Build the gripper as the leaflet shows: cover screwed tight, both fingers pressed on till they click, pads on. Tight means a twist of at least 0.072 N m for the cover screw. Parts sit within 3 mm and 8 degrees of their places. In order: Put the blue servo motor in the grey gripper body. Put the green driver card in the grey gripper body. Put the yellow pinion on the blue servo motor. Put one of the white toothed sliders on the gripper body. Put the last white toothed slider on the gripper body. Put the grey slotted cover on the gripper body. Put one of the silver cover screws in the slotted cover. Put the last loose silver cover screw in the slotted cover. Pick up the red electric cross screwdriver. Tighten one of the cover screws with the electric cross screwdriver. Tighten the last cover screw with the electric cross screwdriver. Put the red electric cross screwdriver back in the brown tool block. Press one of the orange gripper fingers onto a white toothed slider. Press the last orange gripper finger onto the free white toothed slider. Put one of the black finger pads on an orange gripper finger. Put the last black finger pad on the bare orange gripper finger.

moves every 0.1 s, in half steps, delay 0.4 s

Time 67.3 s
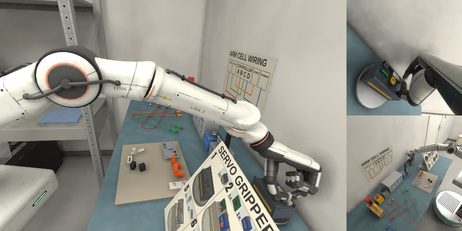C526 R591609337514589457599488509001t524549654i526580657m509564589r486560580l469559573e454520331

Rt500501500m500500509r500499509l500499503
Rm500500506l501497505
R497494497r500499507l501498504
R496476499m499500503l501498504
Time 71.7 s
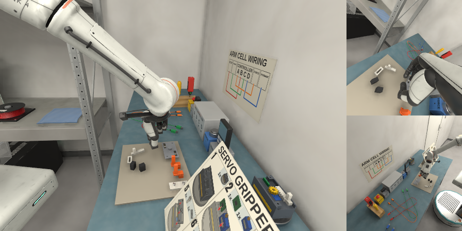C526 R480605398504600503467499594005t524548655i525586656m508561605r486557594l470556584e418479330

R468530515501496503500
R484524507
R493510502
hold
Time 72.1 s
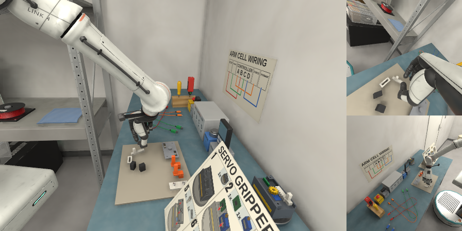C526 R465612406500600499448500585005t524548655i525586656m508561605r486557594l470556584e419483337

R498498499
hold
hold
R499514497
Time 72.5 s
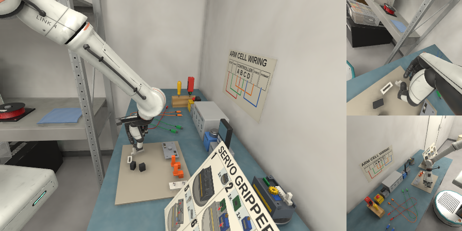C526 R460617408499600499446500584005t524548655i525586656m508561605r486557594l470556584e420484340

R499530497501500498500
R499534497
R498526499
R496514499
hold
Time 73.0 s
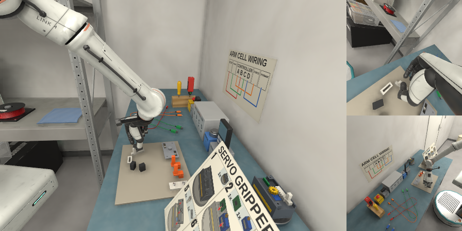C526 R460619409499600500446500584005t524548655i525586656m508561605r486557594l470556584e421485340

hold
hold
Rt500503500i501497500
Rt500505500i501495500
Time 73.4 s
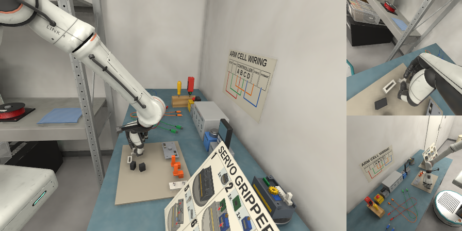C526 R460625409499600500446500584005t524548655i525586656m508561605r486557594l470556584e423487342

hold
Rt500504500i500495500
Ri500495500
Rt500499499i500499499
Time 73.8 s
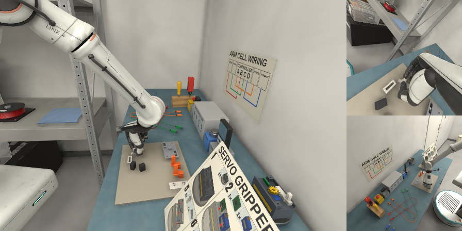C526 R460625409499600500446500584003t525549655i526585657m508561605r486557594l470556584e423487342

Rt500502498i500497498m500500497r500500497l500500498
Rt501505497i501495497m501500495r500500496l501500496
Rr500500496
Rt501506498i501494498m500500495r500500496l501501496
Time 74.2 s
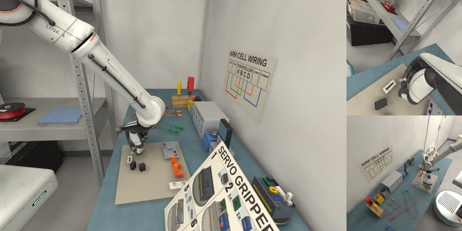C526 R460625409499600500446500584000t524552655i526580657m508561605r486557594l470556584e423487342

Rm500500496r500500496l501501496
Rt501506498m500500496r500500496
Ri501494497m500500496r500501496l500501497
R501494498m500500496r500501496l500501497
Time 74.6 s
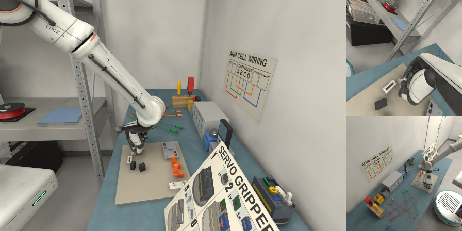C526 R460625409499600500446500584000t524553654i527579656m509562600r486557589l470556580e423487342

R501476496501502498500m500500496r499501496l500501497
R507456494501504498500m500501496r499501496l500501497
R520442486500510500500
R538434480499518502500
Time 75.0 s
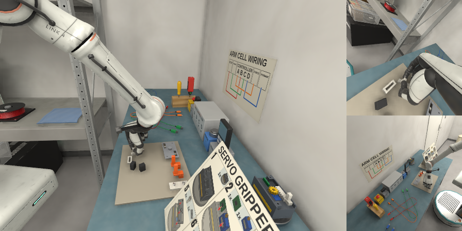C526 R460625409499600500446500584000t524553654i526579657m509562595r486558585l470557576e423487342

R551438475501528503500m500502498r500502499l500501499
R558448473502534501500
R561458470500536500500
R561462470500536500500
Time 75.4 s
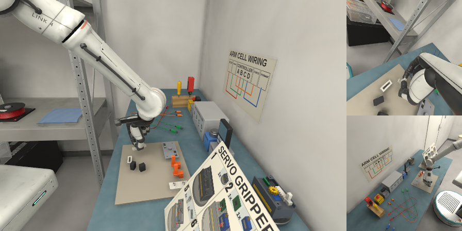C526 R464615407500600500451500587000t524553654i527579657m509563590r486558581l469558573e420483339

R562466468500534500500r499501499
R566466468501536498500
R568468469501536498500
R566472468499536497500
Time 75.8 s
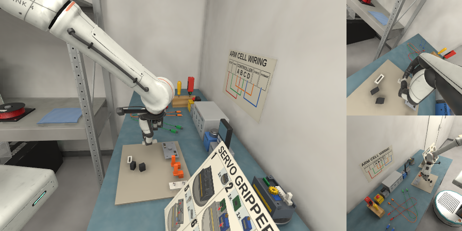C526 R477604401499600501475499597000t524553654i527579657m509564589r486560580l469559572e417479331

R564474467499536497500
R566474468501536498500
R566474468501536498500
R566476468499536497500
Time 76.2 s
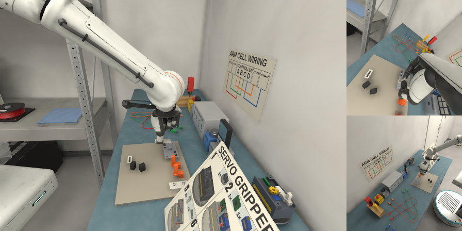C526 R492598395499600502502498600000t524553654i527579657m509565589r485561579l469559572e417478327

R569478467500536496500
R566480468501534496500
R566482468499536497500
R569484467499536497500
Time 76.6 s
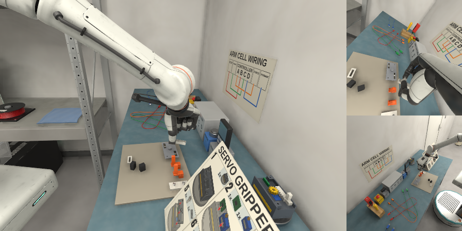C526 R507592388499600502530498595000t524553654i527579657m509565589r485561579l469559572e417478324

R569486467500536496500
R570488465500536496500
R569494467499536497500
R571498468499536497500
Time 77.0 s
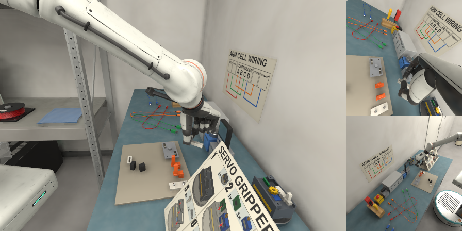C526 R522589381500600503555498584000t524553654i527579657m509565589r485561579l469559572e419478322

R568500469500536496500
R569504467500536496500
R569512467498536495500
R569518467497536497500
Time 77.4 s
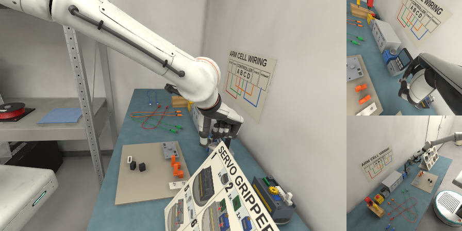C526 R540587373500600503577498563000t524553654i527579657m509565589r485561579l469559572e425482322

R566522470499536497500
R566526470498536495500
R566530468498536495500
R566534468498532495500
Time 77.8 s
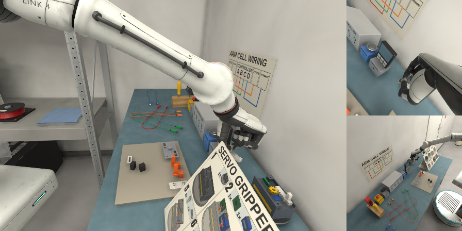C526 R554589366502600503590497543000t524553654i527579657m509565589r485561579l469559572e430486323

R558538471497522497500
R547538478497514497500
R529534486
R512528492
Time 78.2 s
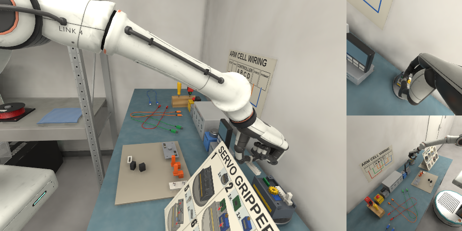C526 R569595360503600502598497517000t524553654i527579657m509565589r485561579l469559572e439495324

R503516497499502497500
hold
R498498499
hold
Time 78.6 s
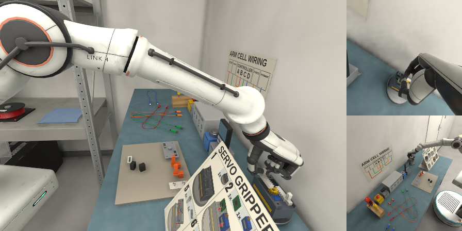C526 R578603355503600501600497508000t524553654i527579657m509565589r485561579l469559572e447505325

hold
hold
R496500499499500497500
R496502499
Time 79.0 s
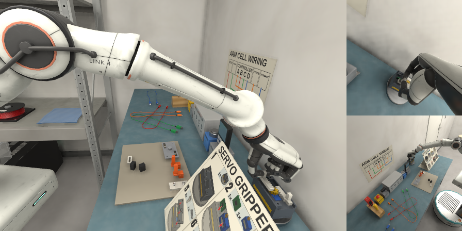C526 R579605355504600501600496507000t524553654i527579657m509565589r485561579l469559572e448506325

R498502499499502497500
R499502497499502497500
R496502499
R498502499
R498502499
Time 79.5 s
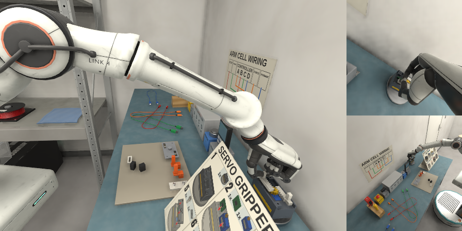C526 R578605355505600500600495507000t524553654i527579657m509565589r485561579l469559572e448506326

R499506497
R497506497
R497508497
R498508499
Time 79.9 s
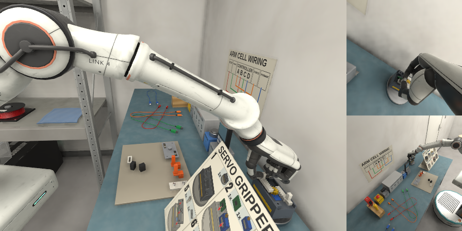C526 R579606355506600500600494507000t524553654i527579657m509565589r485561579l469559572e448506326

R498508499
R498504499
hold
hold
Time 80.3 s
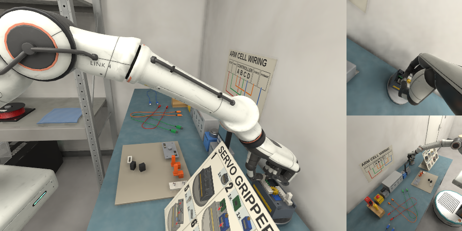C526 R579608355506600500600494507000t524553654i527579657m509565589r485561579l469559572e448506326

Rt501504499i500495498
Rt500501499i500498499
Rt500499500i500501500
Rt500499500
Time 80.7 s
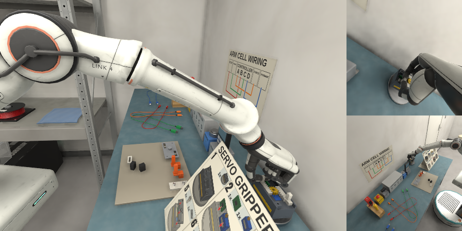C526 R579610355506600500600494507000t524553654i527579657m509565589r485561579l469559572e449507326

Rt500498500i500502500
Rt500498500i500503500
Rt500494501i499507500m500499503r500499502l500499502
Rt500490501i498511500m500499508r501496504
Rt500492500m500499508r500498509l501497507
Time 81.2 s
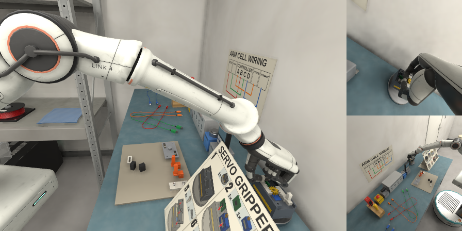C526 R579610355506600500600494507000t524551654i526580657m509564589r485561579l469559572e449507326

Ri499505500m500500509r500499506l501498504
Ri500501500m500499508r500500504l501498508
Rm500499507r500500503
Rm500500503l501499506
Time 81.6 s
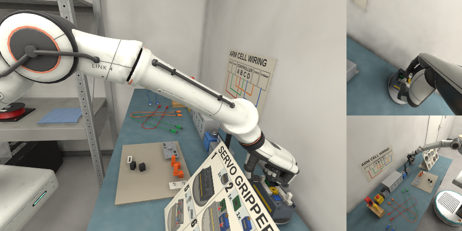C526 R579610355506600500600494507012t524544655i525590657m509563594r486558582l468558574e449507326

Rm500500502r500500503
R497494497r500500503
R494474498r500500503
R488452502
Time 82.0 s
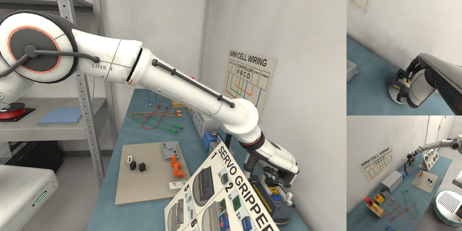C526 R579610355506600500600494507015t524541654i524592657m509562604r486558589l469556582e449507326

R467436513
R443436525
R425438533499498502500
R416444538500496504500
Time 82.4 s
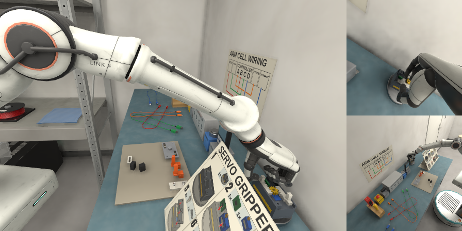C526 R578606355506600500600494506015t524541654i524592657m509562605r486557593l470555585e448506326

R414450539500496504500
R409454541499496504500
R405462544499496504500
R407476550500496506500
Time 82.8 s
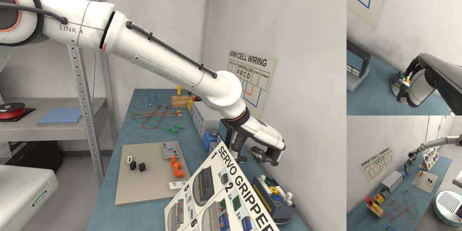C526 R565593361507600500600493507015t524541654i524592657m509562605r486558593l470555585e438494327

R409492557
R409504561500496506500
R416520561
R421532564500496504500
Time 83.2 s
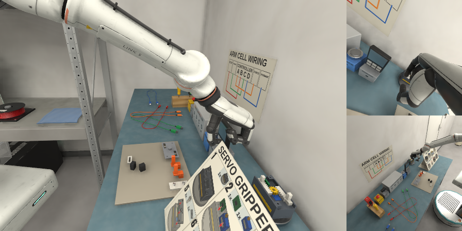C526 R546584371506600500599494510015t524541654i524592657m509562605r486558593l470555585e423482327

R427546566500496504500
R434554564500496504500
R436562565500496504500
R440564565500496504500
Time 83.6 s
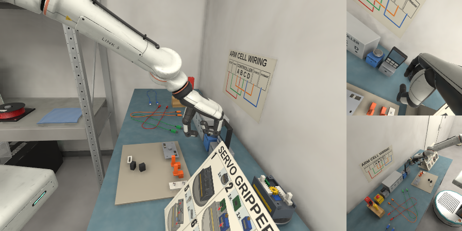C526 R525588387503600500599497513015t524541654i524592657m509562605r486558593l470555585e412476331

R444564560499496502500
R448564555501496503500
R456560547
R465552534
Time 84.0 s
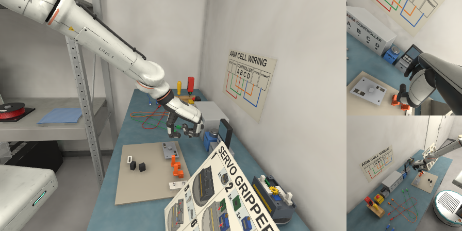C526 R513599400501600500599499515015t524541654i524592657m509562605r486558593l470555585e412478336

R477542521
R487530510
R495518502
hold
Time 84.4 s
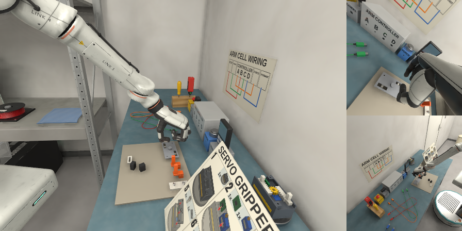C526 R503613412499600499598501517015t524541654i524592657m509562605r486558593l470555585e413482345

hold
hold
hold
R498510499
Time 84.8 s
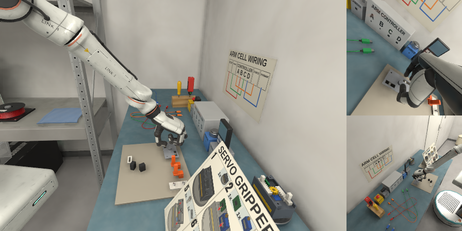C526 R500620414499600500598501517015t524541654i524592657m509562605r486558593l470555585e415485349

R496522499
R496526499
R498522499
R498512499
hold
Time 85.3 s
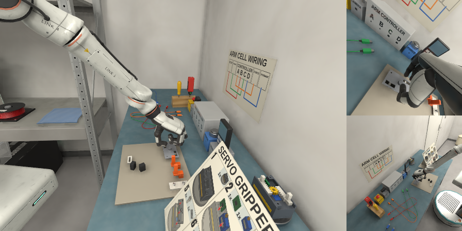C526 R500620414499600500598501517015t524541654i524592657m509562605r486558593l470555585e415486349

hold
hold
Rt500503500i500497500
Rt500505500i500495500
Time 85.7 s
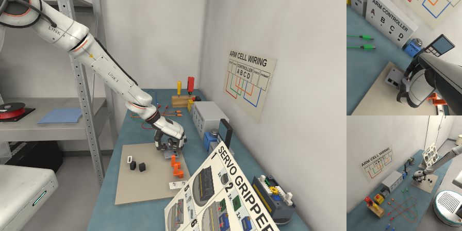C526 R500625414499600500598501517015t524541654i524592657m509562605r486558593l470555585e417488351

Ri500495500
Ri501494499
Rt500502500i501494499
Rt500502500
Rt500503500i500495500
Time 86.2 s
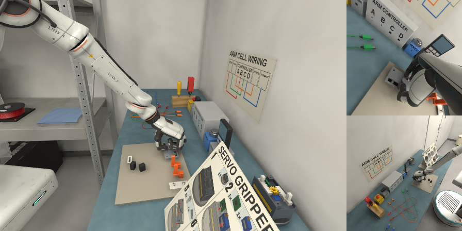C526 R500625414499600500598501517010t524544654i525589657m509562605r486558593l470555585e417488351

Rt500499500i499500500
Rt500501499i500498499m500500499l500500499
Rt501503498i501497498m500500496r500500496l501501496
Rt501505498i501495498m500500495
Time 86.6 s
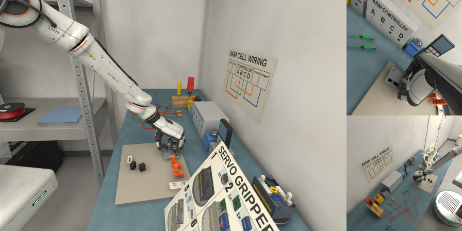C526 R500625414499600500598501517005t524547655i525583657m509562605r486558593l470555585e417488351

Ri501496498m500500495r500500496l501501496
Rt501506498i501495498m500500496r500500496l501501496
Ri501495498m500500496r500501496
Rm500500496r500501496l500501497
R499494497m500500496r500501496l500501497
R501476498i500494498m500500496r500501496l500501497
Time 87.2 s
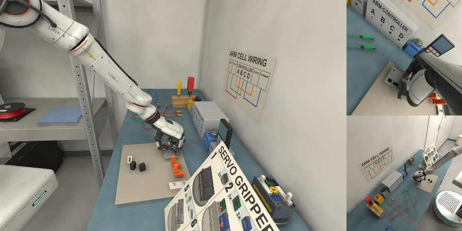C526 R500625414499600500598501517003t524548654i526582656m509562600r486558589l470556581e417488351

R502454494m500500496r499501496l500501497
R510432485m500501496l500501497
R520422471t500506498r499502498
R532420457
